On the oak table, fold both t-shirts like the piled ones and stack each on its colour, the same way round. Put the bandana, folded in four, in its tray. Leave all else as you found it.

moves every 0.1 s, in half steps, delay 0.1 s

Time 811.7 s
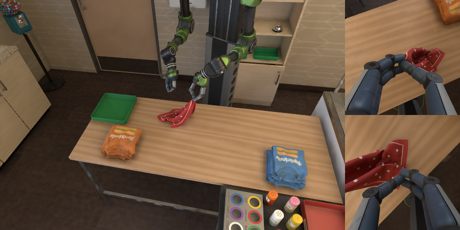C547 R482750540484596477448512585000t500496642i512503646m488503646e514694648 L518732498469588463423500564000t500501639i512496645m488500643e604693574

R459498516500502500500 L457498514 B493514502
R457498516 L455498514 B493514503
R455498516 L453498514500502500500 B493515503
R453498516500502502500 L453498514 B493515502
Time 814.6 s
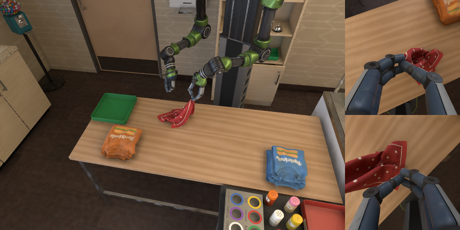C547 R481751541485596478450512586000t500495644i512504646m488504646e540695632 L517733498469587463423500564000t500501639i512496645m488500643e620696554

R562554495509522489500t500493501 L511526485
R560554493509522489500t500487501i500513501m500513501 L511526485
R558552495509522489500t500495501i500506501m500506501 L509524485
R554550493509520489500t500491500i500510500m500509500 L507522487
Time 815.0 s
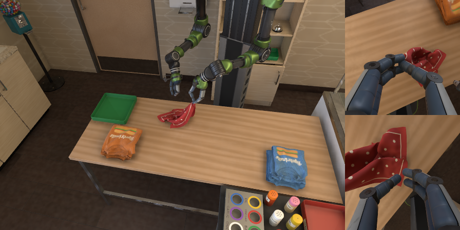C547 R490760540489598485461510592011t500485645i512512647m488513647e539694634 L518737495469587463423500564000t500501639i512496645m488500643e619696554

R550550494509520491500t500496500i500505500m500504500 L507520489
R546548494509518491500t500494500i500507500m500507500 L507518489
R542546494509516491500 L507518491
R538544495507516493500t500496500i500504500m500505500 L507516491
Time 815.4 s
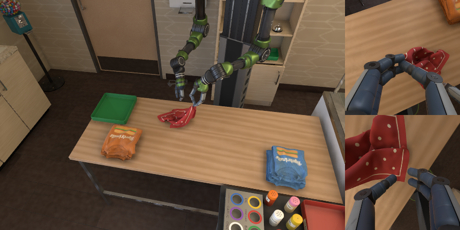C547 R497767539492599490471507595022t500480645i512519647m488519647e538695634 L519740493469587463423500564000t500501639i512496645m488500643e619696554

R534542493507514493500t500497500i500503500 L505514493
R530540493508514495500 L505510493
R526540494508512495500t500498500i500502500m500502500 L504508496
R524538494506512495500 L504506498
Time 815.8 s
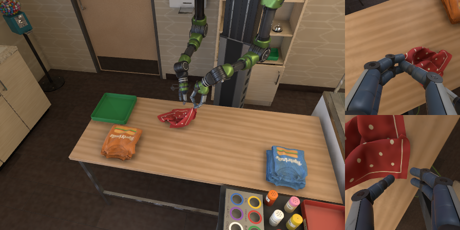C547 R503774537495600496479503598031t500475645i512523647m488523647e536695633 L520742492469587463423500564000t500501639i512496645m488500643e619696554

R521536492506510495500t500498500i500502500m500502500
R519534492506510497500t500499500
R517534492506510497500t500499500
R515534491506510497500
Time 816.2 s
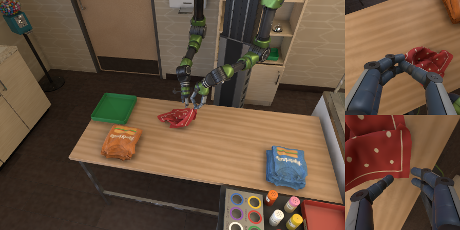C547 R506780536497600500485500599034t500474645i512525647m488525647e534695630 L520743492469587463423500564000t500501639i512496645m488500643e619696554

R513532489504508498500
R509530489504506498500
R507528491504506498500
R503518494
